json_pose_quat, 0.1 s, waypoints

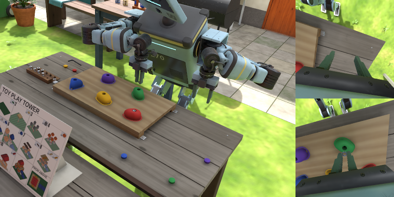R 398 4 931, 0 0 -100, 9 100 0, 15. L 380 336 955, 0 0 -100, 0 100 0, 62. Base. Camera 1549 665 1684, -75 -39 -54, -51 85 9
{"right": {"position": [0.398, 0.004, 0.931], "rotation": [0.000, 0.043, 0.999, -0.001], "gripper": 0.015}, "left": {"position": [0.380, 0.336, 0.955], "rotation": [0.002, 0.002, -1.000, -0.001], "gripper": 0.062}, "base": [0.000, 0.000, 0.000]}

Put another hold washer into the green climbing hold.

{"right": {"position": [0.396, 0.004, 0.915], "rotation": [0.001, 0.043, 0.999, -0.002], "gripper": 0.012}, "left": {"position": [0.381, 0.335, 0.955], "rotation": [0.001, 0.005, -1.000, -0.001]}}
